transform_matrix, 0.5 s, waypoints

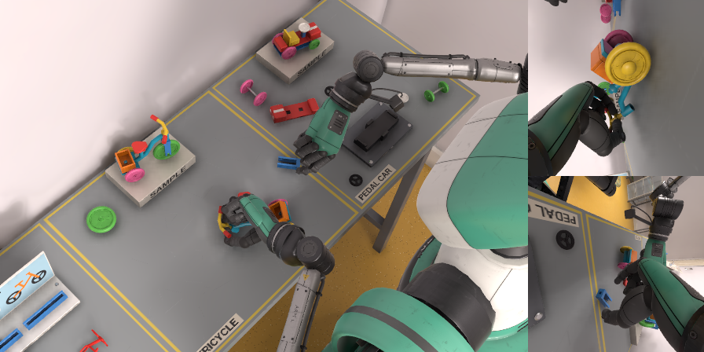R 450 -121 41, 45 31 -84, -57 82 -1, 33, tips 15 14 124, 16 80 126, 6 44 75, -10 40 66, -22 39 60. L 464 101 30, 62 55 -55, -73 66 -16, 2, tips 18 -34 106, 18 -57 108, 6 -45 62, -10 -43 56, -22 -42 51. Base. Camera 35 566 1277, 30 -41 -86, -74 -67 6
right matrix: -0.686 -0.574 0.448 0.450 -0.485 0.819 0.307 -0.121 -0.543 -0.006 -0.840 0.041; gripper: 0.033; thumb: 0.015 0.014 0.124; index: 0.016 0.080 0.126; middle: 0.006 0.044 0.075; ring: -0.010 0.040 0.066; little: -0.022 0.039 0.060
left matrix: -0.279 -0.731 0.623 0.464 -0.502 0.664 0.554 0.101 -0.819 -0.158 -0.552 0.030; gripper: 0.002; thumb: 0.018 -0.034 0.106; index: 0.018 -0.057 0.108; middle: 0.006 -0.045 0.062; ring: -0.010 -0.043 0.056; little: -0.022 -0.042 0.051
base: 0.000 0.000 0.000

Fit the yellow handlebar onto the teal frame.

right matrix: -0.696 -0.563 0.447 0.450 -0.472 0.827 0.306 -0.121 -0.541 0.002 -0.841 0.041; gripper: 0.034; thumb: 0.015 0.014 0.125; middle: 0.007 0.044 0.075; ring: -0.009 0.040 0.066; little: -0.021 0.039 0.059
left matrix: -0.280 -0.731 0.623 0.461 -0.502 0.664 0.554 0.097 -0.818 -0.157 -0.553 0.023; gripper: 0.000; thumb: 0.018 -0.039 0.104; index: 0.020 -0.050 0.105; ring: -0.010 -0.042 0.056; little: -0.021 -0.041 0.051
